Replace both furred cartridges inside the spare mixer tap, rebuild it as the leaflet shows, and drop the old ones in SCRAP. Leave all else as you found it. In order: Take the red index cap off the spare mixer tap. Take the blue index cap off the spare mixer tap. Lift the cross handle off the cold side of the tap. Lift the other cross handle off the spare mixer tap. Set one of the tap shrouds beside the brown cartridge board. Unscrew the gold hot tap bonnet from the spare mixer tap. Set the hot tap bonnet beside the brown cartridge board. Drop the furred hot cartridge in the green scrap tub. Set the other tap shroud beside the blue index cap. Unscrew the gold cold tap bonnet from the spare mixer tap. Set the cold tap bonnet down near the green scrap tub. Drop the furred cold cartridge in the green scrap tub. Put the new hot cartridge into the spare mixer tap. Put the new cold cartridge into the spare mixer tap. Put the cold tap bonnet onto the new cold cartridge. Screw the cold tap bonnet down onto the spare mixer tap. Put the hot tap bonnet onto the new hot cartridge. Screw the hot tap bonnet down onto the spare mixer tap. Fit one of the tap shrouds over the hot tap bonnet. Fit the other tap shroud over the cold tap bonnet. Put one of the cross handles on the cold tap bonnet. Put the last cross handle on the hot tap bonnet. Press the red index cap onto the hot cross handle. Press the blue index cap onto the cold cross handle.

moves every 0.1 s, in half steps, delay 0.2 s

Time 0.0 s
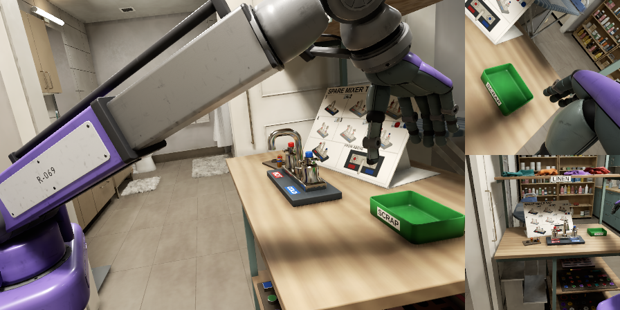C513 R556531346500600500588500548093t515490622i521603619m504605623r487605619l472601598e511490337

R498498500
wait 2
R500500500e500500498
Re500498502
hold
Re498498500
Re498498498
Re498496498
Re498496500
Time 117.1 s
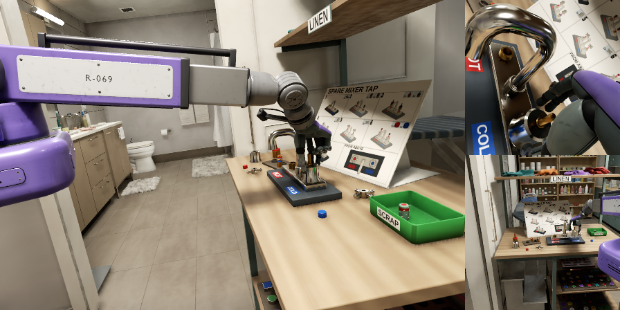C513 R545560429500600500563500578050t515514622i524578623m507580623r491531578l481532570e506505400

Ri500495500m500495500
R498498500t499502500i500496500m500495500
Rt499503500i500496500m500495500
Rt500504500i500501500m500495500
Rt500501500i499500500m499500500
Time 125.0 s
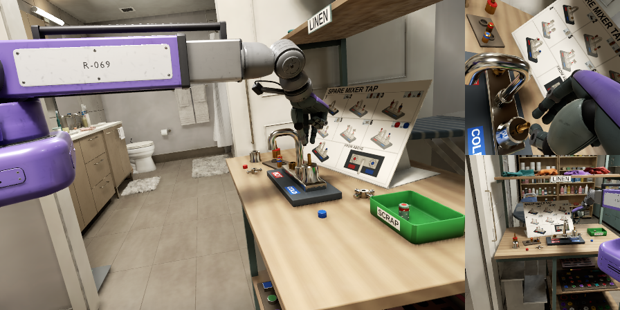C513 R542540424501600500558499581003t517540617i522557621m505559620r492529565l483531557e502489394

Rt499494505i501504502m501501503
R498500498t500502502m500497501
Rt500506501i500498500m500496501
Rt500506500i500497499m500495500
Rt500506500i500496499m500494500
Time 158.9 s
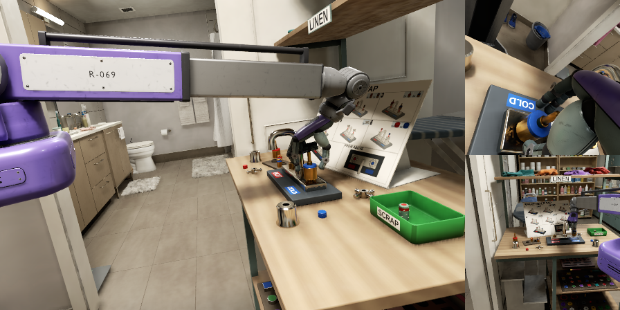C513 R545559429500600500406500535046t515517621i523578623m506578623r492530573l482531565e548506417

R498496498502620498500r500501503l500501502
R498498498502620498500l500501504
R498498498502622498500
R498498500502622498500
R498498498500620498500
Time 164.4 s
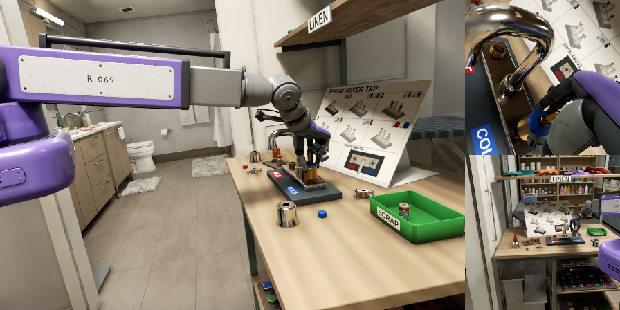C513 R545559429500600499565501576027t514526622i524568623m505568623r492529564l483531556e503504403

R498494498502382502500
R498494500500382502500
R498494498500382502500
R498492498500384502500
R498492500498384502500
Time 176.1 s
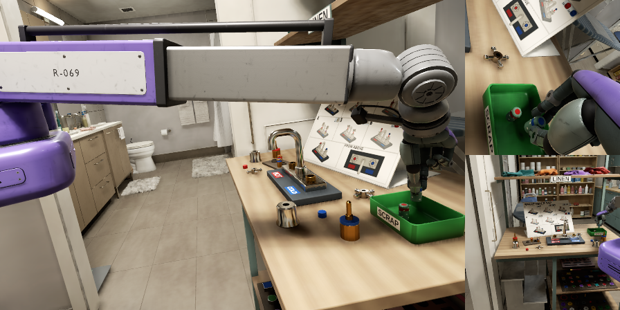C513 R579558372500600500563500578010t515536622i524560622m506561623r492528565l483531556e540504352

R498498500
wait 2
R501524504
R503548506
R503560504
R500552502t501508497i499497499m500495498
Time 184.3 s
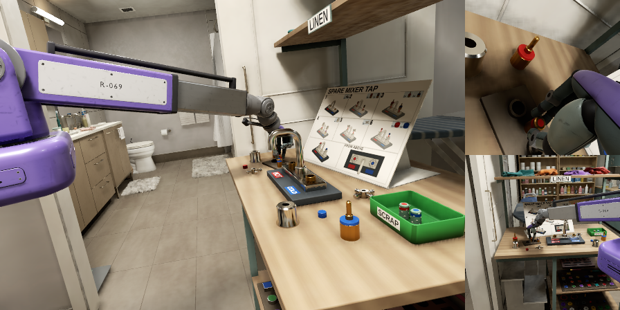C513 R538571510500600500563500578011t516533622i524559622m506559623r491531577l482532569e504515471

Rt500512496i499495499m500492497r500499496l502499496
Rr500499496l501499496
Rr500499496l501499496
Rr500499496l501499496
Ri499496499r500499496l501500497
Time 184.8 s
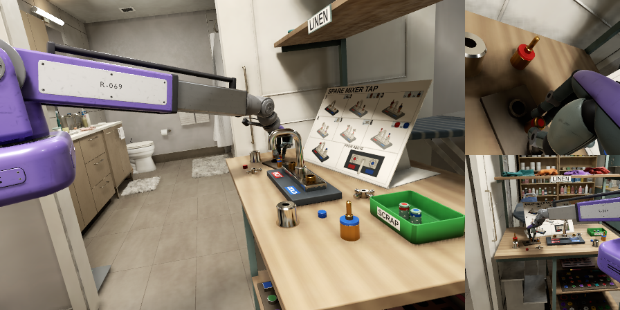C513 R538571510500600500563500578010t515533622i524558622m506558623r492530572l484530562e504515471

R500492498500502500500r500499496
R499484496r500499496l500501499
R498468488500508500500
R501450476500518500500r500500496l500501499
R502440453500528500500
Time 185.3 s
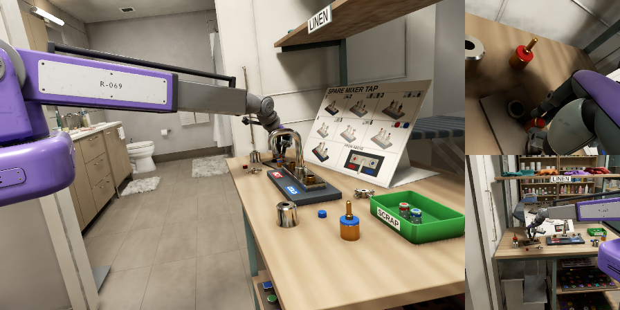C513 R538568510500600500564500577010t515533622i524558622m506558623r492528567l484530558e503513470

R504444427500534500500
R507456406500534500500
R510466394500532498500
R509478390500532498500
R509488388500532500500
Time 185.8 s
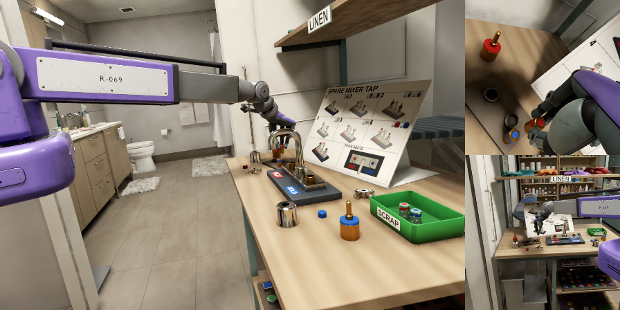C513 R539557495500600500580500560010t515533622i524558622m506558623r492528565l483531557e499504462

R508496392500534500500
R507502402498534500500
R506504425498532500500
R503506451498528500500
R501506476498520500500
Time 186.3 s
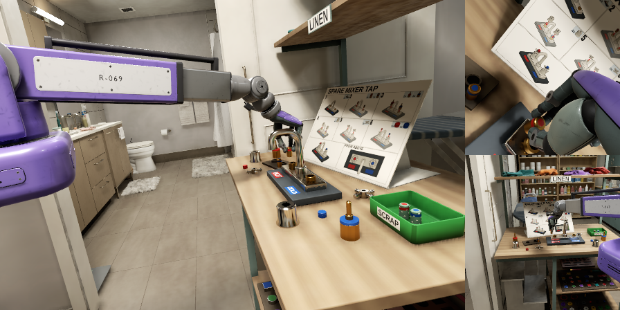C513 R541556469500600501594500533010t515533622i524558622m506558623r492528565l483531557e494502443

hold
Rt499511496r500501497
hold
hold
R502506500
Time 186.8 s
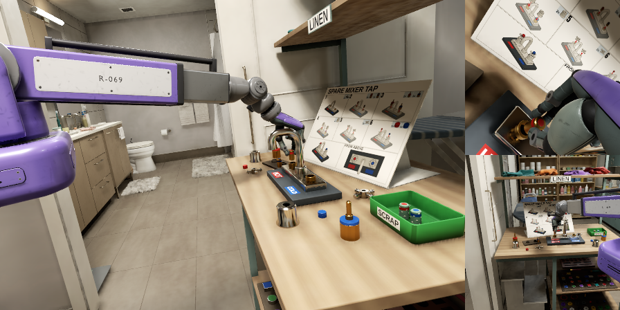C513 R541557466500600500597500524010t515533622i524558622m506558623r492529564l483531557e494502442

R502514500
R502518500
R500516498
R500514498
R500514498
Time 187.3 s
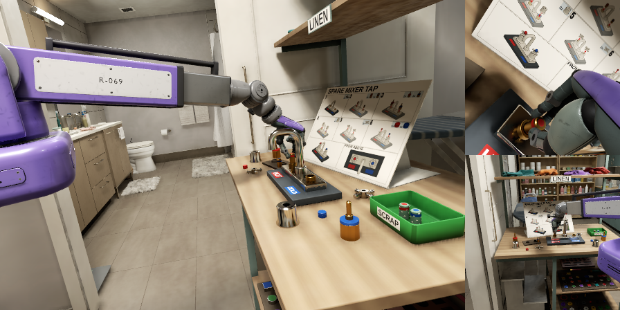C513 R541560466500600500597500524010t514533622i523558622m506558623r492529564l483531557e494505443

R500510498
hold
hold
Rt500509497i500498499m500494497r499500499l501500500
R500500498t500503499i500499500m500498499r500500499l501500500
Rt500499500i500501500m500501500r501500500l500500501
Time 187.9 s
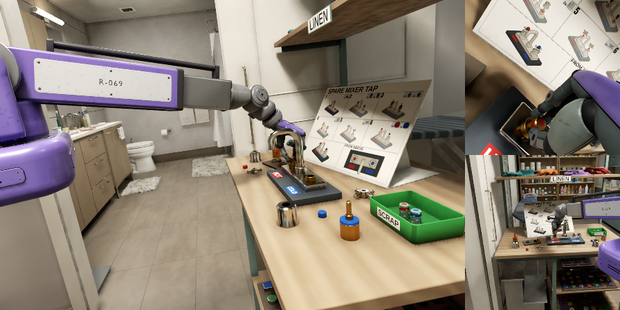C513 R541562466500600500597500524010t514533622i523558622m506558623r492529564l483531557e494507443

Rr501500500l500500501
Rt500499500i500501500m500501500r499500500
Rt500499500i500501500m500501500r499500500
Rt500497500i500503501m500503500
Rt500494500i500508501m500508500r500500503l500500503
R498492498t500492500i500511500m500511499r499501507l500500504
R498486498t501495500i500508500m500508499r499501505l500501509
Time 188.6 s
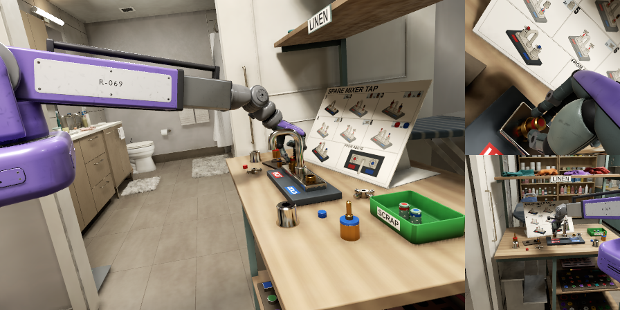C513 R541563466500600500597500524017t514530622i524561623m506562624r492529565l483531557e494507443

R498476500500496500500t501498500l500500505
R499468504500488500500r500502507l499501505
R495468521502478500500r500500505l500501504
R492474542502468500500r500501504
R487486564500462500500r500501502l500501505
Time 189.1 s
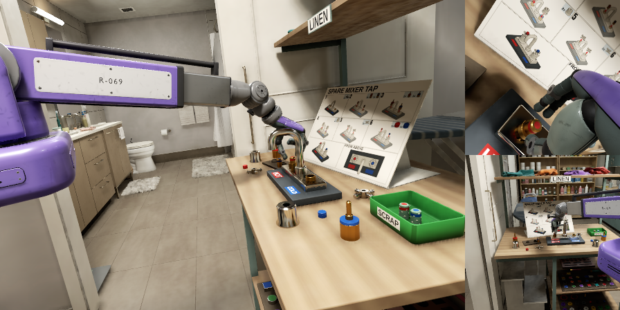C513 R541558467500600499596500529032t515524622i524571623m506571623r492531574l482531565e494503442

R484494579500462500500
R482502589500462500500l500500502
R482506589502462500500l500500501
R483510581502460500500
R487512566502462502500
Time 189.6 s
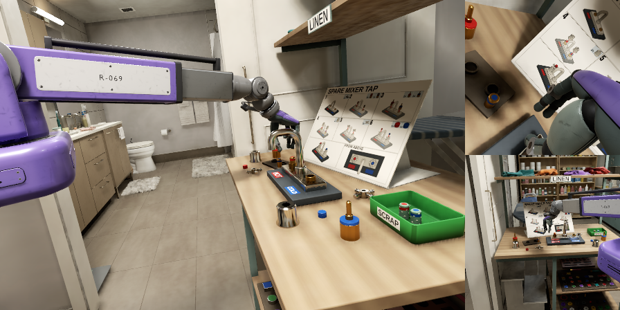C513 R538556485500600499582500557032t515524622i524571623m506571623r492532578l482532570e497502453

R490510544502468502500
R495508523502474500500
R497502506
hold
R500498498500500502500
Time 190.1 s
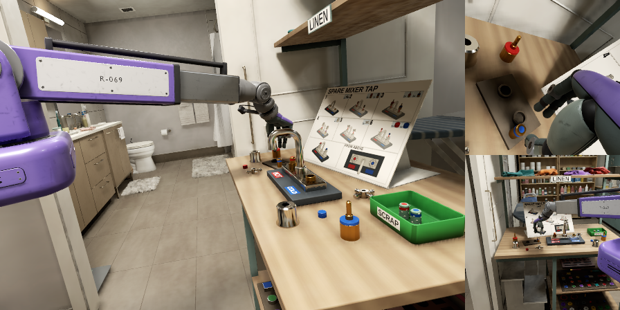C513 R535559498501600500564500577032t515524622i524571623m506571623r492532578l482532570e500505459

hold
hold
hold
R497516496
R495536497
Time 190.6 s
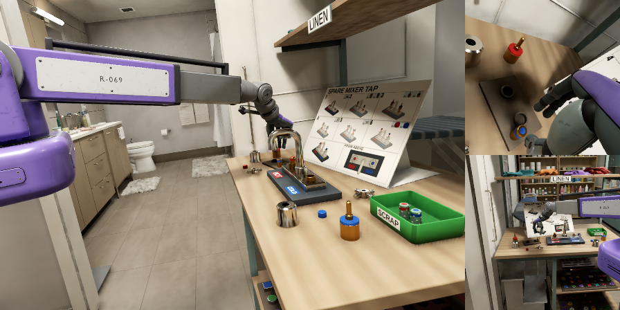C513 R535559498500600500563500578032t515524622i524571623m506571623r492532578l482532570e501505459

R495548497
R496546499t500502500i500499500m500499500
R498536498t500505500i500495500m500496500
R500526498
Rt500504500i500495500m500496500
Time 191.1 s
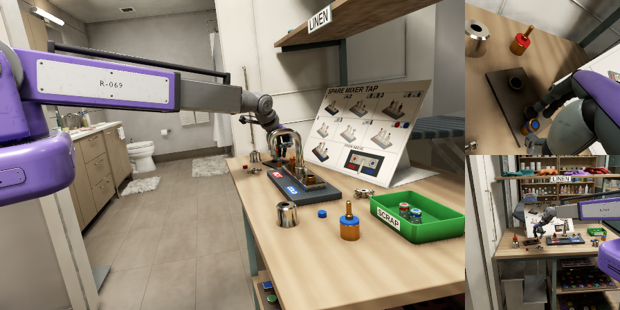C513 R535569498500600500563500578029t515526622i524569623m506570623r492532578l482532570e500513459

R500504498t500504500i500495500m500496500
Rt500504500i500495499m500496500
Rt500504500i500495499m500496500
Rt500504500i500496499m500496500
Rt500504500i500499500m500496500
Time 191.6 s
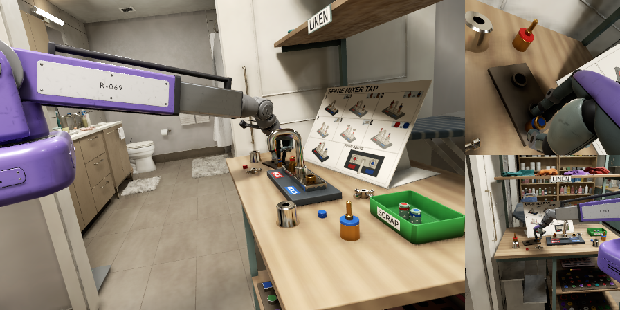C513 R535571498500600500563500578015t515532622i524561622m506564623r492532578l482532570e500515459

Rt500499500i500503501m500496500
Rt500502499m500499500
Rt500507498i499500500m500498499r500499499l501500499
R500490498t501510497i499497499m500497498r500499496l501499496
R502478498t500505499i500499500m500498499l502499496
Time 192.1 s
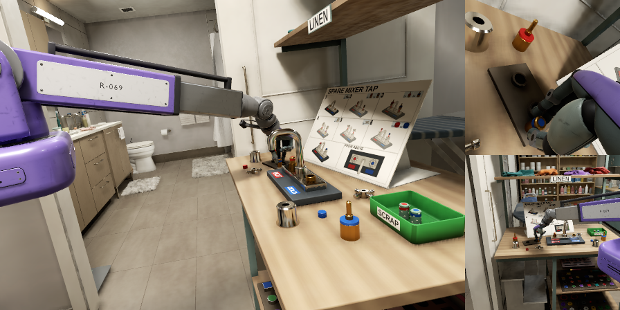C513 R535571498500600500563500578014t516533622i524563623m507561623r492532578l482532570e500515459

R522464495t500505498i500498499m499495498r500499496l501499496
R552452493t500506498m499494498r500499496l501499496
R581448487t500507498i499497500r500499496l501499496
R602452480r500499496l501500496
R608460465r500499496l501500497
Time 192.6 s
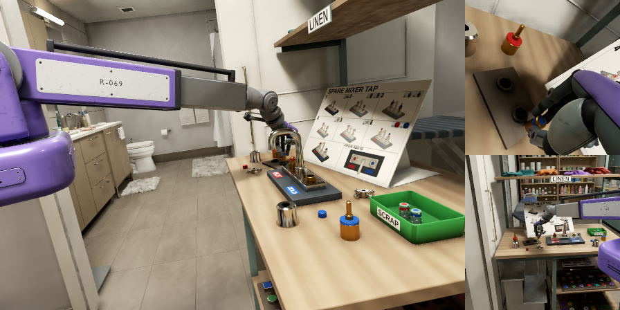C513 R543563497500600500563500578011t516535622i524561622m506561623r492530572l483530563e508508459

R604466450t500508497i500497499r500499496l501500497
R585472428t500509496i500496499m500493497r500499496l501500497
R564476407t500511496r500499496
R536482390r500500496l500501498
R506488382t499510497
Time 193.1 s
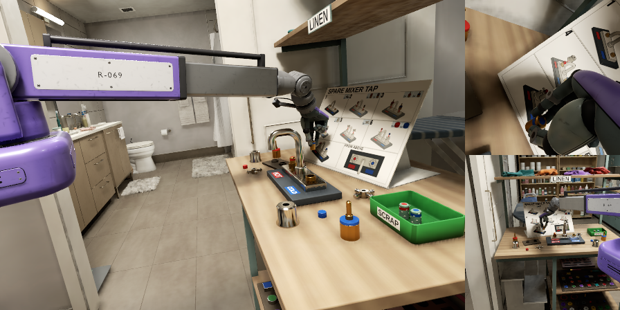C513 R566555483499600500563500578010t516536621i524561622m506561623r492528567l484530558e529502447

R482492381
R464496382
R452498385
R443500391
R437502393
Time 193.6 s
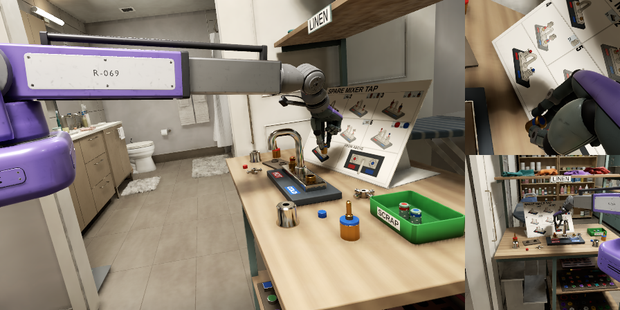C513 R562554455500600500563500578010t515536622i524561622m506561623r492529564l483531557e524500423

R433504396
R437508408
R445514425
R463514451
R483508476
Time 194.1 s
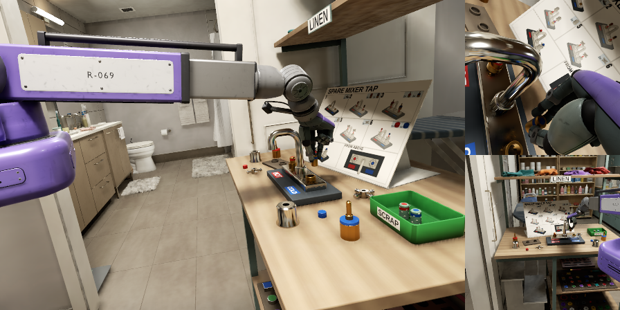C513 R547556431500600500563499578010t515536622i524561622m506561623r492529564l483531557e508502402

hold
hold
hold
hold
hold
hold
